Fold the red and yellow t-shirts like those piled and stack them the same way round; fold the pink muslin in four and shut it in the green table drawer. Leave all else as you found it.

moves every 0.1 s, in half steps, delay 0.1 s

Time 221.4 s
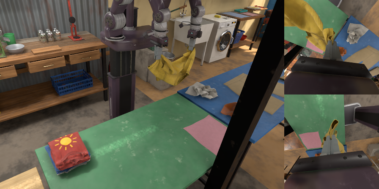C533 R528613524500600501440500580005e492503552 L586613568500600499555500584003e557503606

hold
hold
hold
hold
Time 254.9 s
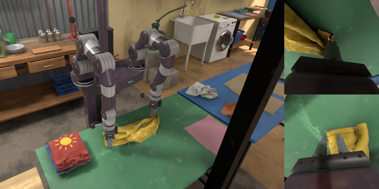C533 R466723460500600500477500597035e463597465 L533720530500600500538500592003e542594519

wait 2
R500500500
R500502500
R499504502
hold
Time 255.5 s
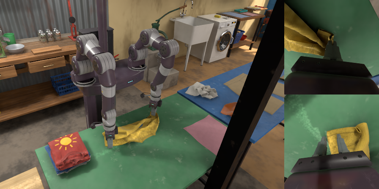C533 R466724460500600500477500597035e463597465 L533720530500600500538500592003e542594519

R498502500
R498504500
hold
hold
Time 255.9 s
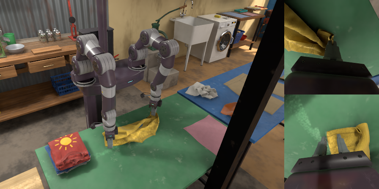C533 R466724460500600500477500597035e463597465 L533720530500600500538500592003e542594519

hold
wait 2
R499502502500500500465
hold
hold
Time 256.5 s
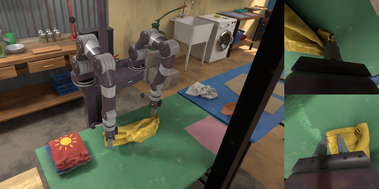C533 R466724460499600501477499597020e463597465 L533720530500600500538500592003e542594519

hold
hold
hold
hold
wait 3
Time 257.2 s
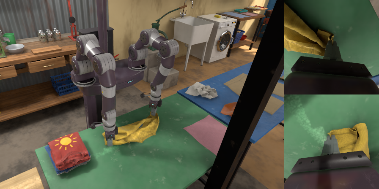C533 R466724460499600501477499597003e463597465 L533720530500600500538500592003e542594519

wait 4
R500502500
hold
hold
hold
R498500500 L498496500500502500500
R498496499 L498494500500504500500
R498492499 L500492500500506500500
R498488500 L500490500500508500500
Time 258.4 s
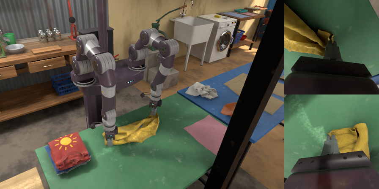C533 R466723460500600500477499597003e463597465 L532719530500600500540500592003e542594519

R498484499498498499500 L500486500500512500500
R498478499 L502482500500514498500
R497474497500498500500 L501480498502514500500
R497472497 L501478496502516500500
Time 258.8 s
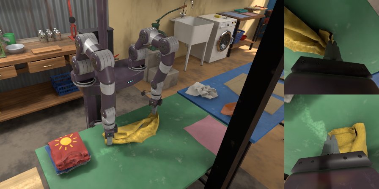C533 R466719459500600499476501597003e461594466 L533716530500600500549500587003e541590520

R499470494500498500500 L504474493500516500500
R499470494 L505472495500516500500
R499468494 L505472495500518500500
R497466495500498500500 L506472492500518500500
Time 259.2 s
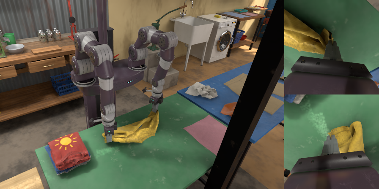C533 R466713458500600500475500597003e460588467 L534710528500600500559500580003e540584522

R497466495 L506470492500518500500
R498466492500498500500 L506468492500522500500
R498464492500496500500 L508466492500528500500
R500460492500494500500 L510466491502534500500
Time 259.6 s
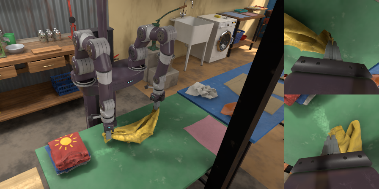C533 R466705456501600499473501596003e457581469 L536704526500600500572500570003e537577524

R500458492500494500500 L512462489502536500500
R500456490500496500500 L511460487500538500500
R499456488500496500500 L513458487500538500500
R499456488500494500500 L513456487500536500500
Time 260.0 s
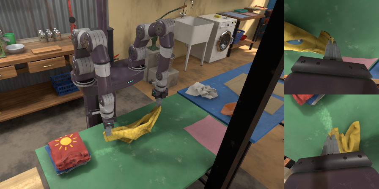C533 R466696454501600499470501595003e453574472 L539695523500600500588500547003e534569528

R500458490 L513460487500534500500
R500462492500496500500 L511464487500530500500
R502462489500496500500 L513464487500530500500
R502458489500496502500 L515460486502534500500
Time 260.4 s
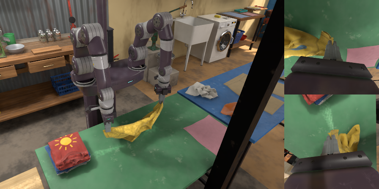C533 R466687451501600499466501594003e450567475 L542687520500600500597500523003e531562533

R502454489500494502500 L515456486501536498500
R500456490500494500500 L513456487500538498500
R502456489500496500500 L513458487500538500500
R502458489500496500500 L515458484500536500500
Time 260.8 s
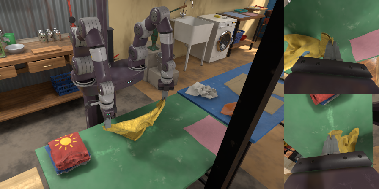C533 R466677448500600499463501593003e447562479 L545677517501600500600499495003e527556538

R503458489500494500500 L514458482500538500500
R502458489500494500500 L514458482502538500500
R502458489500494500500 L514458482502536500500
R503458487500494500500 L514458482500536500500
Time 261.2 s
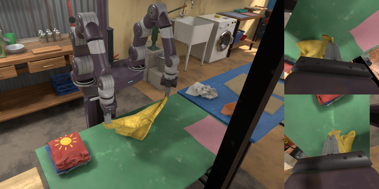C533 R467668446500600499459501591003e444558483 L549668512500600501594500467003e524552541

R502460489500496500500 L513460485500536500500
R502462489500496500500 L513464485500534500500
R502466491500496500500 L511466485500530500500
R501472494500496500500 L509472487500524500500
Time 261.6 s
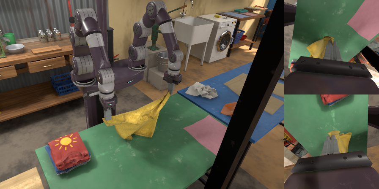C533 R468660443501600499456501590003e442554485 L552660508500600500582500443003e522550543

R501478496 L508478490500518500500
R501484496500498500500 L505484495500514500500
R500490498 L503488497500510500500
R500494500
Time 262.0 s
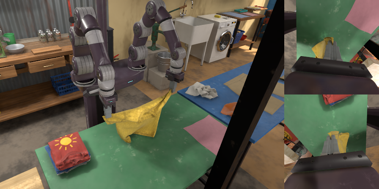C533 R468656441500600499455501589003e441553486 L554655506500600500574500433003e521549544

hold
R499498502
hold
hold
hold
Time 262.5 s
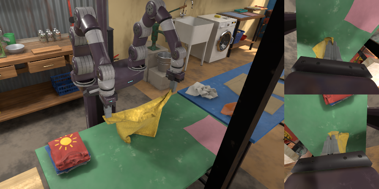C533 R468655441500600499455501589003e441553487 L554655506500600500573500432003e521549544

L499498502500502500500
R499496502 L499496502
R499488502e500490500 L499488502e498488500
R499476502e500476498 L499476502e500476500
R499464502e501466498 L499464502e500466498
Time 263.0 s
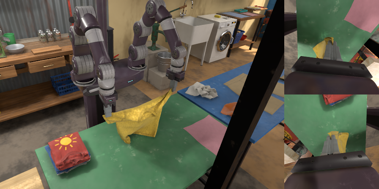C533 R468653441500600499455501589003e440552487 L554653506500600500573500432003e521548544

R499456502e500460500 L499456502e498460500
R498448500e497456505 L498448500e495456505
R498452500e499460502 L498452500e497458503
R499458502e500462500 L499458502e500460500
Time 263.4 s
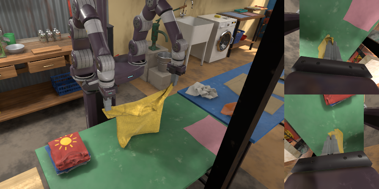C533 R468643441501600499455501589003e440543487 L554643506500600500573500432003e520540545

R499460502e501460498 L500460502e500460500
R499458502e500460500 L500458502e500460500
R499458502e500460500 L499458502e498458500
R499460502e501462498 L497460503e500460498
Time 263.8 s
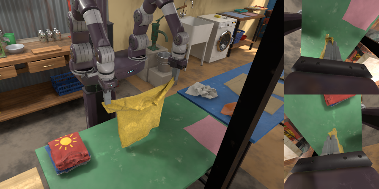C533 R468634441500600499455501589003e440534487 L554634506500600500573500432003e520531545

R499460502e501462498 L499460502e500460500
R498458500e500462500 L499458502e500460500
R498458500e500460500 L499458502e500460500
R499460502e501460498 L499460502e500460500
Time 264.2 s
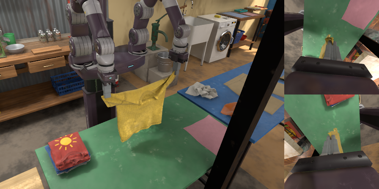C533 R468626441500600499455501589003e440526487 L554625506500600500573500432003e520522545

R499460502e502460500 L499460502e500460500
R499460502e500462500 L499460502e500460500
R499460502e500462500 L499460502e500460500
R499460502e500460500 L499460502e500460500
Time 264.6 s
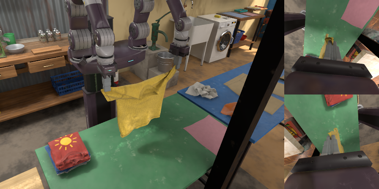C533 R468617441500600499455501589003e440517487 L554617506500600500573500432003e520513545

R499464502e501462498 L499464502e501462498
R499474502e504468493 L498474500e504466493
R499486502e503482495 L498486500e503480495
hold
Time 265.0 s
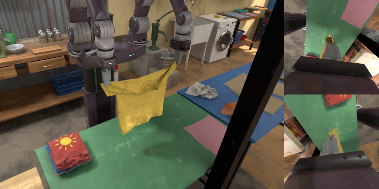C533 R468611441500600499455501589003e441509486 L554610506500600500573500432003e521505544

hold
hold
hold
hold
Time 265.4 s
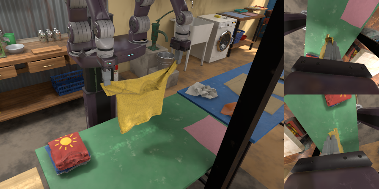C533 R468610441500600499455501589003e441508486 L554610506500600500573500432003e521504544

hold
L500498502
hold
hold
hold
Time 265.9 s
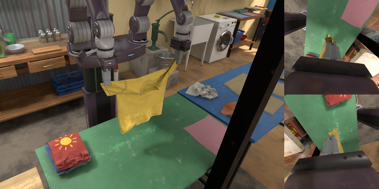C533 R468610441500600499455501589003e441508486 L554610506500600500573500432003e521504544

hold
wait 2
R507496488498498499500 L508496490497502497500
R518494473495496497500 L519496475495502495500
R531494458493496496500 L531496460492504494500
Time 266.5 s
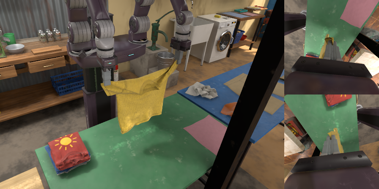C533 R469610440501600499454502589003e441508486 L555610505501600499573499431003e521504544

R542494443490494492500 L544494444490506492500
R546494435488494493500 L549492439489506490500
R546494433488494493500 L549492437487504491500
R545494438487494491500 L547494439487506491500
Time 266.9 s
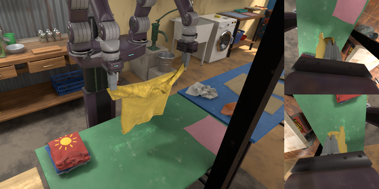C533 R478609428505600493451509587003e445511480 L564609494506600494570491429003e526507539

R543494438486494491500 L546494442487506489500
R543496438486494491500 L546494442487506489500
R543496438487494491500 L545494440487506491500
R545498438488494493500 L547496439489504490500
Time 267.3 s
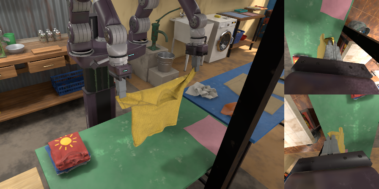C533 R488609414511598485448519583003e450516473 L575609480512598485566481427003e531512533

R545498440486494493500 L548496441489506490500
R543498440486494493500 L546496442489506490500
R542496443488494493500 L544496444489506490500
R542496443488494493500 L542496445489506490500
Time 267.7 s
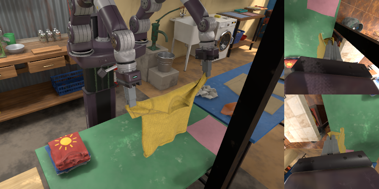C533 R498609400516596478446528579003e455523466 L585608466517596478562472426003e536519526

R538498446488494493500 L541496447489504490500
R531498458488496495500 L533496459492504492500
R520498473491496496500 L521498474494504493500
R509496487495498497500 L510496489
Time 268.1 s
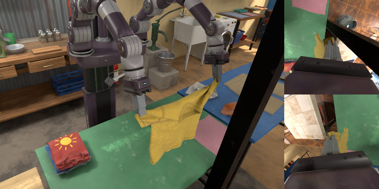C533 R507609389521594472444535575003e459530460 L594609455522593472557465426003e541526521

hold
L499496502
hold
hold
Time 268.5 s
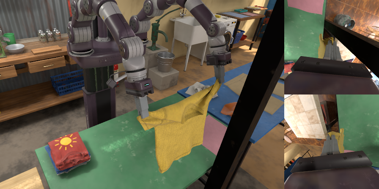C533 R508609387523593470444537574003e460531459 L596608453523593470556462426003e541527520

hold
R499500502 L499502502
R499510502e501518498 L499512502e501518498
R499526502e501534498 L499526502e501532498
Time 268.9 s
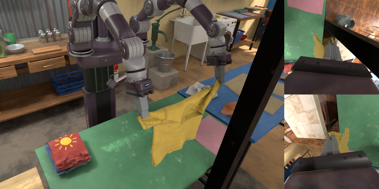C533 R509609387523593470444537574003e460531459 L596609453523593470556463426003e541527520

R499540502e501544498 L499538502e501542498
R499548502e503546495 L499548502e503546495
R499544502e503544497 L499546502e503544497
R499534502e501540498 L499534502e501540498
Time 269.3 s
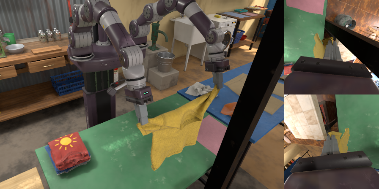C533 R508618387523593470444537574003e460539458 L596618453523593470556463426003e541535519

R497530503e501540498 L499530502e500540500
R497536503e501542498 L499536502e501542498
R499534502e501540498 L499534502e501540498
R500534502e503540497 L499534502e501540498
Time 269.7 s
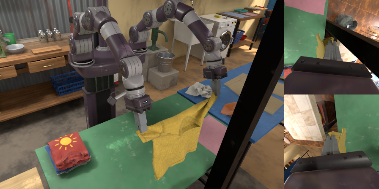C533 R508626387523593470444537574003e460548458 L596626453523593470556462426003e542544519

R499534502e501542498 L499532502e501540498
R499534502e501542498 L499534502e501540498
R497530503e501538498 L499530502e501540498
R497520503e500534500 L499520502e500536500
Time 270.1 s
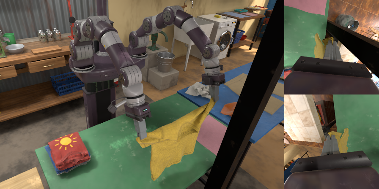C533 R509634387523593470444537574003e460556458 L596634453523593470556462426003e541552519

R498506500 L499506502
hold
R499498502
hold
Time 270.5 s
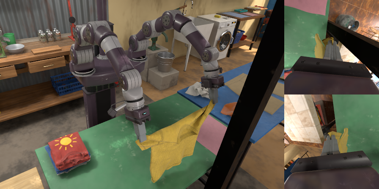C533 R508637387523593470444537574003e460560459 L596637453523593470556462426003e541556520

L499500502
hold
hold
hold
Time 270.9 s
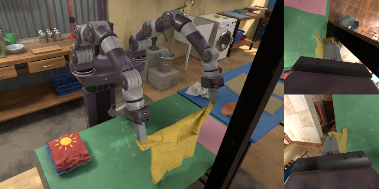C533 R508637387523593470444537574003e460560459 L596637453523593470556462426003e541556520

R497502505 L497502505
R495506505 L495506505500500500500
R492510508500500502500 L494510508
R490514511 L491514513502500501500
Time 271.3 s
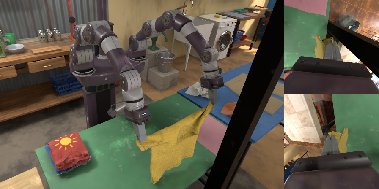C533 R508638387523593470444537574003e460560459 L595638453523593470556463426003e541556520

R488522517502500501500 L488522517
R483528523502500501500 L485528522502500501500
R477532526502500501500 L480534527503500503500
R475538531505500503500 L477538532503500503500
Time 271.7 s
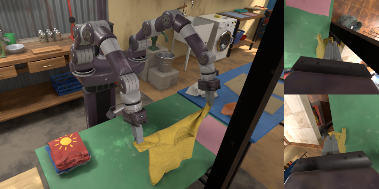C533 R506643390521593472443536574003e459560460 L593643457522593472556465425003e541556520

R472544538505500505500 L474546537505500503500
R469550542505500505500 L471548542507500502500
R466554547505500505500 L464554548507500504500
R461558551505500505500 L461560551505500505500
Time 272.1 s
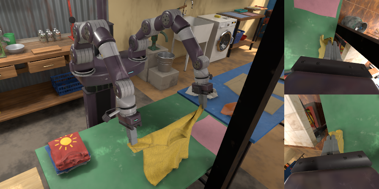C533 R500653398519595475442531576003e458560461 L587653464519595475558469424003e540555521

R457562553507498504500 L460564555507502504500
R456568558508496506500 L458568557509506504500
R457572560506494507500 L457570560509506504500
R455574562506494507500 L455574562507506504500
